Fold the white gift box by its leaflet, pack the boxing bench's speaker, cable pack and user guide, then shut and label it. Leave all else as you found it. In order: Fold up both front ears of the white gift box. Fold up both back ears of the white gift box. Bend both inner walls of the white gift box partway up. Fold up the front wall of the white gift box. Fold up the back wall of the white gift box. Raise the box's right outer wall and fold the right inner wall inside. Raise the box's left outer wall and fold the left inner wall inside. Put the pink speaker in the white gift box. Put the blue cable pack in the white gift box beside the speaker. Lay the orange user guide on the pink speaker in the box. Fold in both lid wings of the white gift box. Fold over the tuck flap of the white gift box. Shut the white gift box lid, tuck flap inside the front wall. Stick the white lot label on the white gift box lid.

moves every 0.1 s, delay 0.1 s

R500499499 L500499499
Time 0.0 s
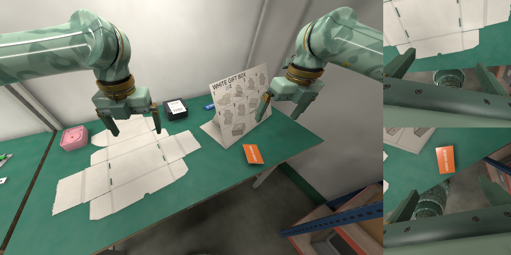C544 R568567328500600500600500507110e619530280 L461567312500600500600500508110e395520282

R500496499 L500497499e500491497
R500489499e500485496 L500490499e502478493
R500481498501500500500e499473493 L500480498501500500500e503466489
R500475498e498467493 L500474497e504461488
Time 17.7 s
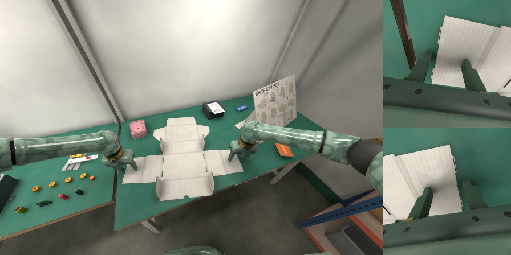C544 R557645338492600500599508510056e607564289 L425645324509600501599491510056e382552275

R490503500 L511502504
R487503500 L513502504
R487502499 L509501503
R490499499 L506498502
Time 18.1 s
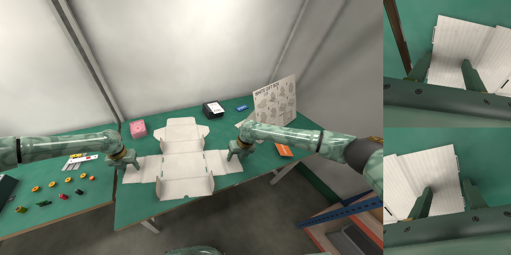C544 R555645338493600499599507509057e605564291 L428645325507600500599493511057e384552277

R491494499 L506493502
R490483499 L509482501
R487473498 L514473500
R480470497 L520470501
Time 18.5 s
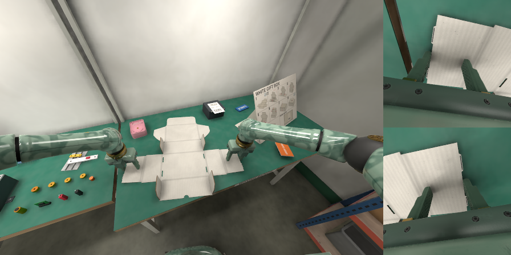C544 R554639338494600499599507509057e607561291 L429639325506600500599494511058e383549276

R475472496 L526473502
R469477496 L532477503
R465484495 L536483504e513490514
R462492495e484496513 L538491504
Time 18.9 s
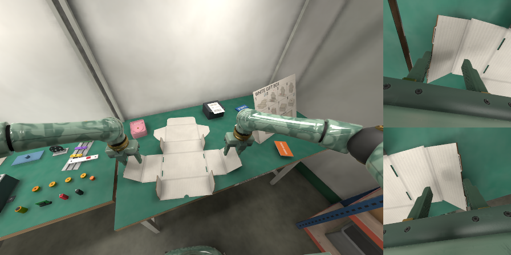C544 R546629338494600500599506509057e603557295 L436628326505600501599495511057e387542281

R464498495 L536499504
R471501496 L528502503
R482501497 L516502502
R490494498499499502500 L509494501
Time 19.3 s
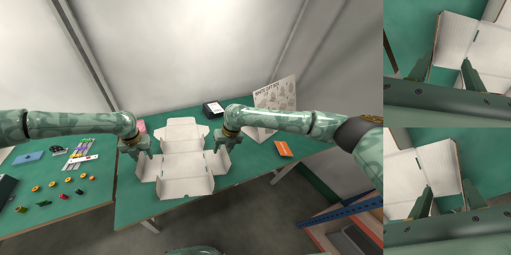C544 R533624336492600499599508510056e597554299 L449624327507600500599493511056e393540286

R495486496499497502540 L507485501501503498540
R494488487501485501540 L514486504504511497540
R492497476502472499540 L523493507506520496538
R490503472502466499515 L528499510507525495500
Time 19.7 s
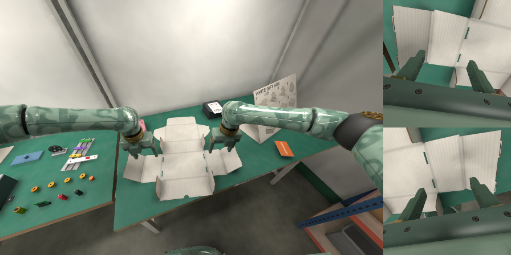C544 R531621332492600499597508524105e598553299 L454620328510599503600490500100e394540286

R490504472502465499500 L529499511508526495500
R491504471503465498500 L528499510508526495500
R491504471503465498500 L528500509508526496500
R491505472502465499500 L528502510508525496500
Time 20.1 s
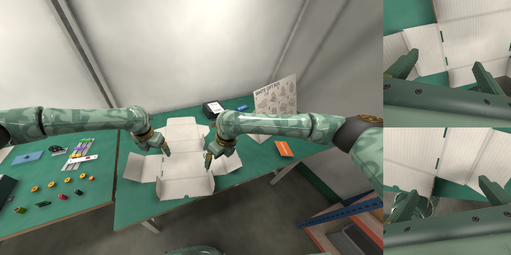C544 R527623320495600499572504570110e597556299 L466620333519598508591486461100e399544289

R491508473502465499500 L528504510507525496500
R491513475503465498500 L528507509507526495500
R493518480503465498500 L525511508508525495500
R496524488502465498500 L522516508508525496500
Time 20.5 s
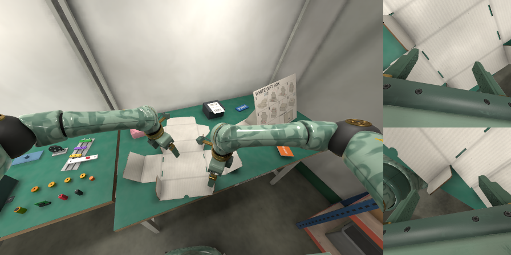C544 R523627309498600501528499596110e594561299 L478622337528595509569487429100e405551291

R498526495502468499500 L521520507508526496500
R500517498502479500500 L519523505508526495500
R500506499501492500500 L516525504508526495500
L514526504508525496500
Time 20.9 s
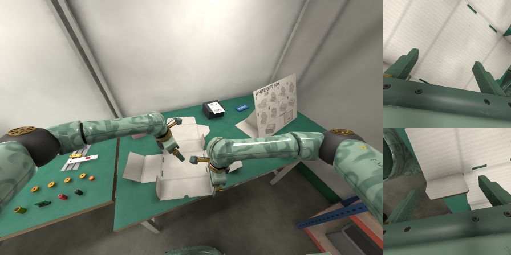C544 R522636307499600503489497599110e593566298 L487632339539592507532493406100e411562291

L512525503508524496500
L508520502505515497500e511514498
L503515500
L500512500
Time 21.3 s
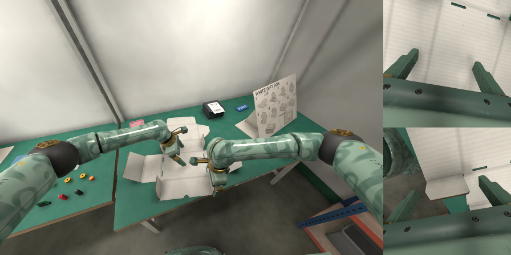C544 R522636307499600503490497599110e593566298 L491641341544590504510500401100e416569291

L500512499
L500511500
L499514499
L499515499
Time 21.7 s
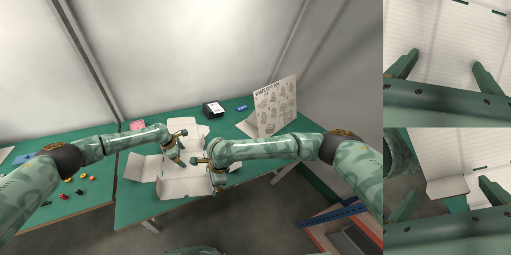C544 R522636308499600503490497599110e593566298 L491644342544590505511500401100e417571291

hold
hold
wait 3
R500500503
R500500504
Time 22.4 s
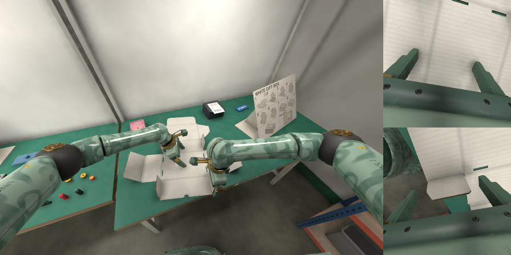C544 R522636308499600503490497599110e593566299 L491643342545589505511500401100e417571291

hold
hold
hold
R499499508
R498498515500500499500
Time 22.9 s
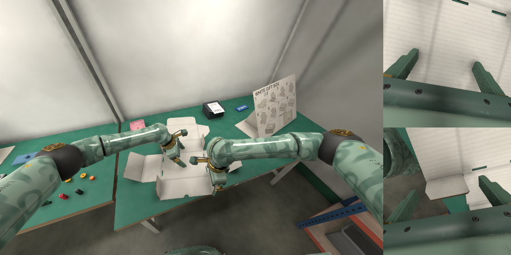C544 R522635308499600503490497599110e592566299 L491643342545589505511500401100e417571291

R498493516
R499489514
R499485517
R499483522
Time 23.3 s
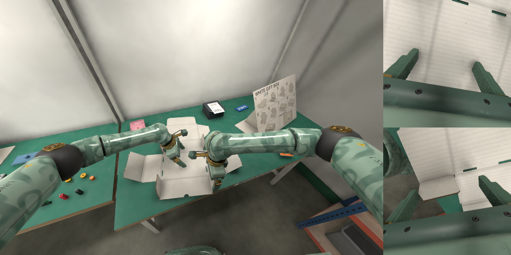C544 R521632314500600503490497599110e591563301 L491643342545589505511500401100e417571291

R498484527
R498488527
R501497506
R501508481
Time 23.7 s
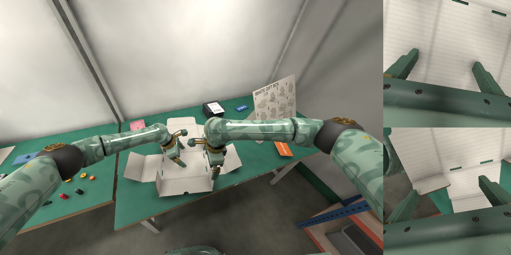C544 R521625322500600501490499599110e590559303 L491643342545589505511500401100e417571291

R488523467
R474536466501500500478
R469541474502500500500
R474537484503500501500
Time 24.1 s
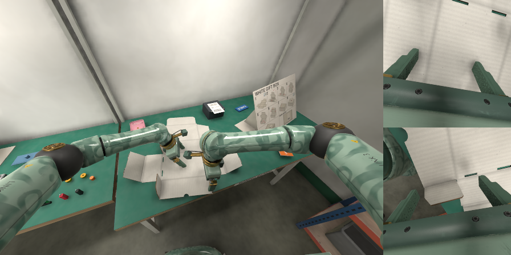C544 R514636308500600504490497599095e582568302 L491643341545589505511500401100e417571291

R485521493503500501500
R495508499
hold
hold
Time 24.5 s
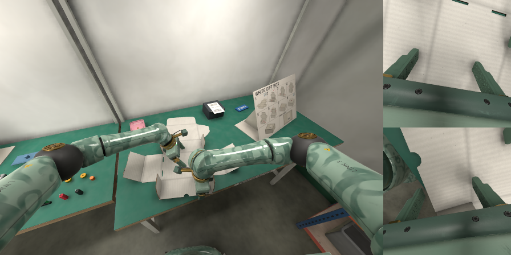C544 R508644305500600507490493599088e579572301 L491643342545589505511500401100e417571291

hold
hold
R500501501505500501492
R500501501510500501488
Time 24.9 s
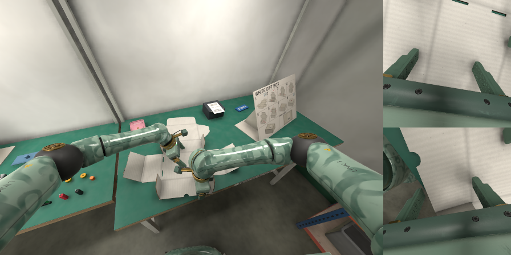C544 R508644305499599510490490599080e579573301 L491643341545589505511500401100e417571291

R500500502508500501500
R499498505503500500486
R500495504498500500500
R499491508497500500500
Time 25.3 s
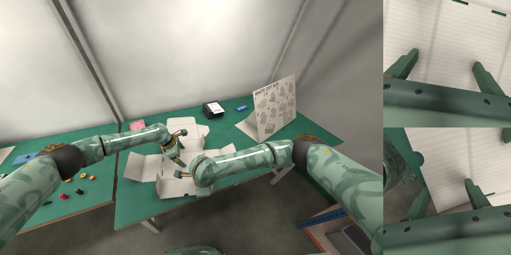C544 R508642305498599515490485598063e579572301 L491643342544589505511500401100e417571291

R499490510495500499500
R499487514493500499500
R499484519
R498482524
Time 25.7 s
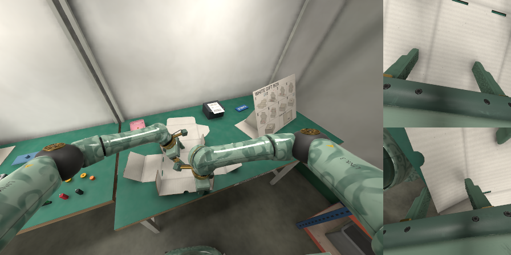C544 R508636307500600505489495599063e579568304 L491644342544589505511501401100e417571292

R498483529
R497486534
R497493537
R497498532502501500471
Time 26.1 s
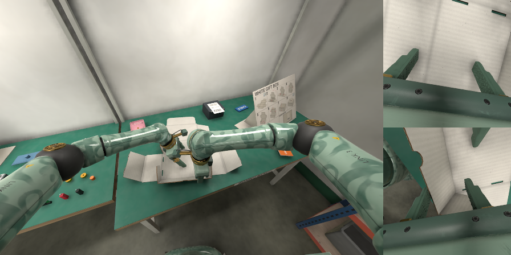C544 R507630318500600505490495599062e578563305 L491643342545589505511500401100e417571291

R499501516500500500500
R500501500498500500460
R501503491496500500475
R501504492496500500484
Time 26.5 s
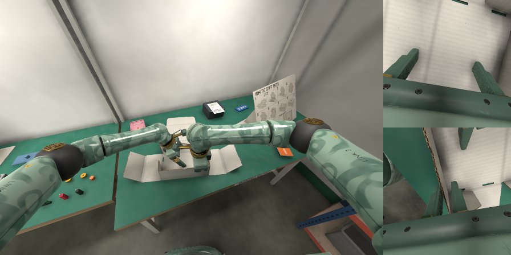C544 R507630317500600501490499599003e577563306 L491643342544589505511500401100e417571291

R501504495
R501505498
hold
hold
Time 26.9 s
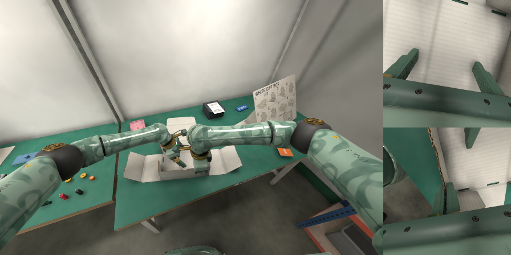C544 R507630316500600501490499600002e577563306 L491643342544589505511500401100e417571291

hold
R500507500 L493496502499501508510
R500510501 L485480508498501514500
L475475520498500515500
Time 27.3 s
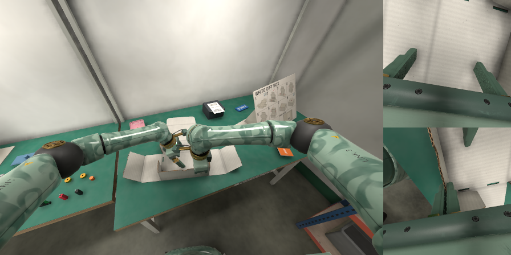C544 R507630316500600500490500600002e577562305 L487638343533594504510500400110e417566293

L466484528498499516500
L461495531498500516500
L458500529498500516500
L454503517498500516500
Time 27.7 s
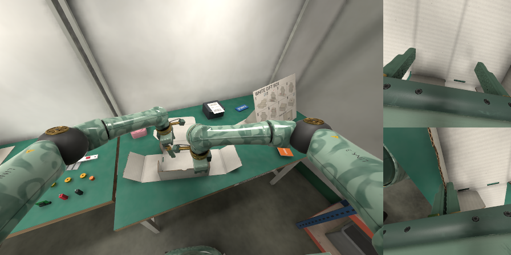C544 R507630316500600500490500600002e577562305 L472636354514599501510500401110e424561296

L454503505499500515500e496492501
Re501510496 L470502494500500509500
L490500487
L500498487499500501500
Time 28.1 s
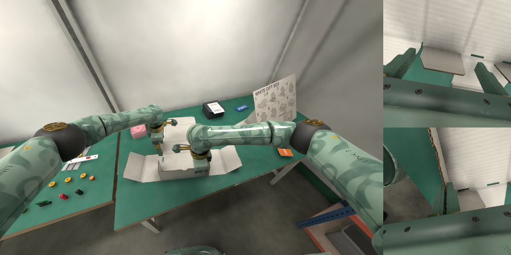C544 R507630316500600500490500600002e577564305 L460637352500600501510501401110e420558296

L501494492
L502490491
L502486488497500500500
L502482482495500499500
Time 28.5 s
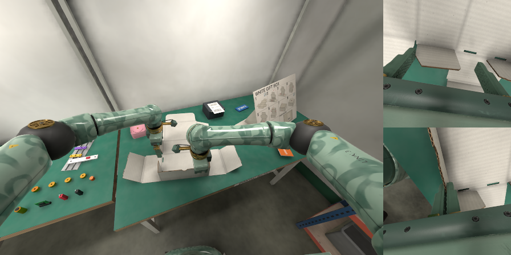C544 R507630316500600500489500599002e577564305 L460632349499600500510500401110e416555296

L503481476493500499500
L504483471492500499500
L504487468491500499500
L503493467491500499500
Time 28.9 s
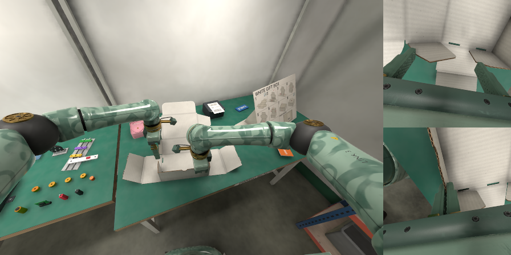C544 R507630316500600500489500599002e577564305 L461624339500600493511493401110e410549295

L503500466493500499500
L503507466494500499500
L503512466e491501496
L503513470
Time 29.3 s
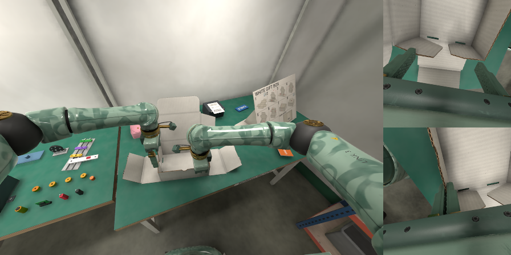C544 R507630316500600501489499599002e577564305 L462623326501599490511490401110e404547293

L502512477
L501509487
L500506494
hold
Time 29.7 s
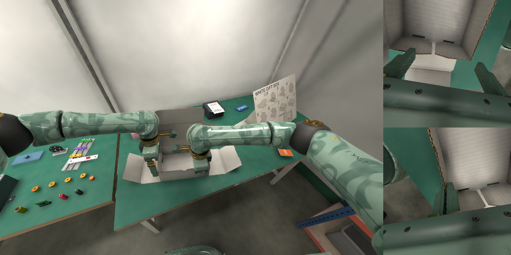C544 R507630316500600500489500599002e577564305 L463624321501599490511490401110e402547291

hold
L500512495505499501500
L500517496514498502488
L499517499513499502500
L499515501506499501500
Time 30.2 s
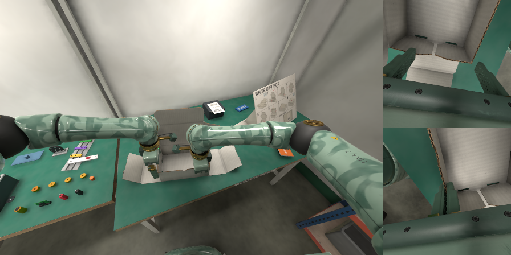C544 R507630316500600500489500599002e577564305 L463627321499600509512509401098e400548290

L500515499
L500516498494500500500
L499515497492500499500
hold
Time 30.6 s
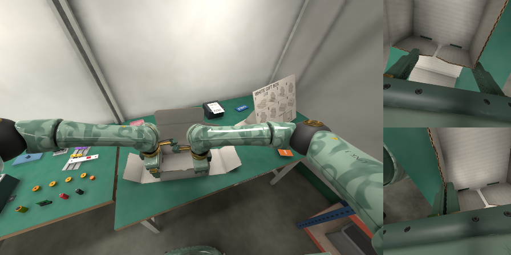C544 R507630317500600501489499599002e577564306 L463628322498599513512513402098e400549291

L499516497
hold
hold
R500507501
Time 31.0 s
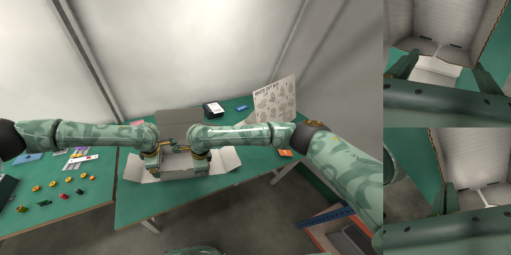C544 R507630317500600501489499599002e577564306 L463628322499599513512513402098e400549290

R500503501499501500524
hold
R500502501
R500500501499501500500
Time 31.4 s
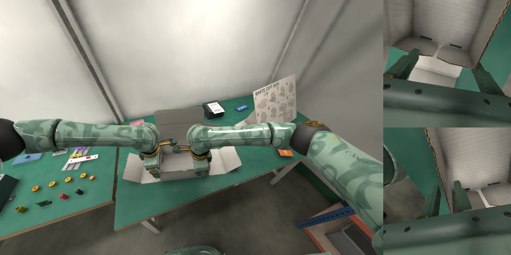C544 R507631316500600500489500599026e577564305 L463628321499599513512513402098e400548290

R500499501
R499494502
R501487502
R507480505499503501500
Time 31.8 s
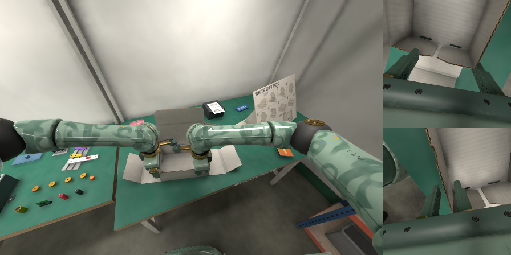C544 R507628316500600500490500600026e578562306 L463628322499599513512513402098e400549290

R517478509497508502500
R533485515494518503500
R547493521492528505480
R554499523491532507500
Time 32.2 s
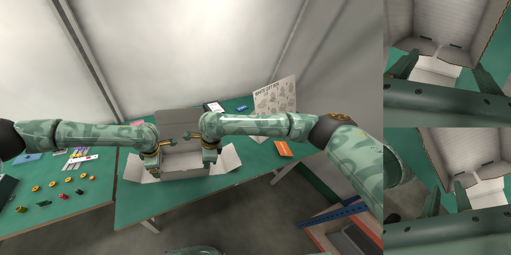C544 R521621321494600494515507599014e591557302 L463628322499599513512513402098e400549290

R555501523491533507500
R555503524491533506500
R555506524491532506500
R555510524490533507500
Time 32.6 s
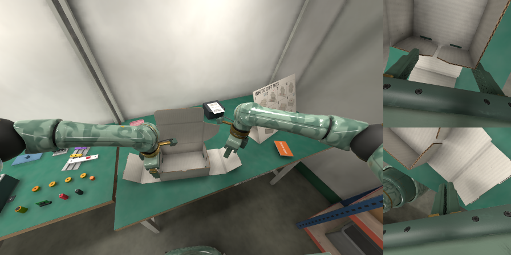C544 R545621330479597488558522578002e609556291 L463628322499599513512513402098e400549290

R552515524491532507500
R549524523491532507500
R541533521491533506500
R518541516491533506500
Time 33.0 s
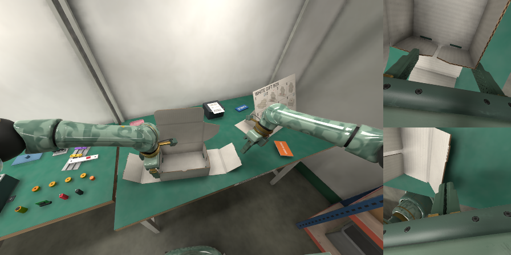C544 R567633340461592490585540533002e615559284 L463628322499599513512513402098e399549290

R496543511492530506500
R490529506495519504500
R494512503498508501500
hold
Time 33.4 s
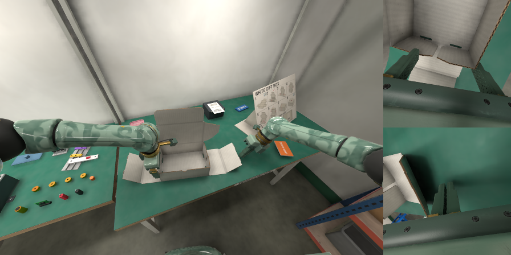C544 R565642342455589494588546510002e613565284 L463628322499599513512513402098e400549290

hold
hold
hold
R498502501
hold
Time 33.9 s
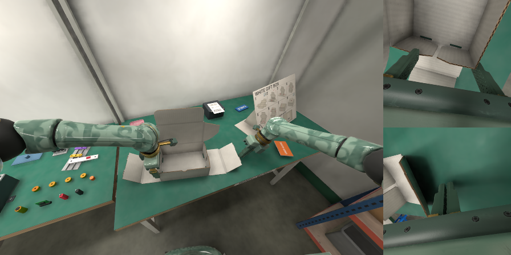C544 R564642342455589494589545510002e613565284 L463628322499599513512513402098e400549290

hold
hold
R485503500499500509500
R470505498498500516500
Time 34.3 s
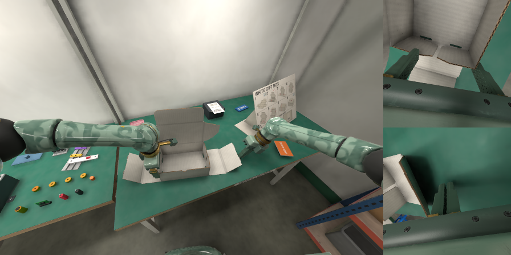C544 R564642342454589494588546511002e612567284 L463628322499599513512513402098e400549290

R460506496498500514500
R460504496499500508500
R468502497
R478500499
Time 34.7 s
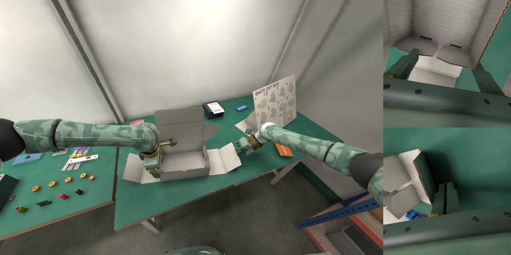C544 R548644339439579492579561510002e608572285 L463628322499599513512513402098e400549290

R487496500e499496504
R492491500
R492484500
R490481500500500501528
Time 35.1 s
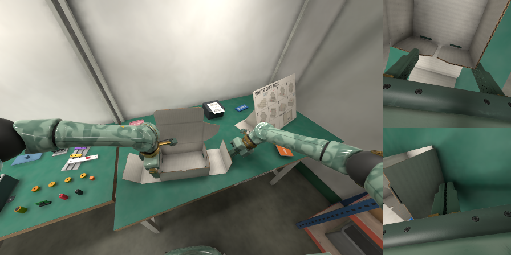C544 R543641339439579493579561509002e609569285 L463628321499599513512513402098e399548290

R490481502502501501500
R491484504504503501540
R492487506507506501500
R492490508510508501517
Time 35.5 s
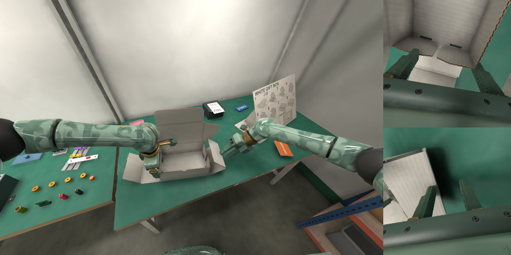C544 R540633339438579500578561510060e612566284 L463628322499599513513513402099e399549290

R490489509512510501500
R486486509512511502500
R479481508512511502500
R472478506513510502500
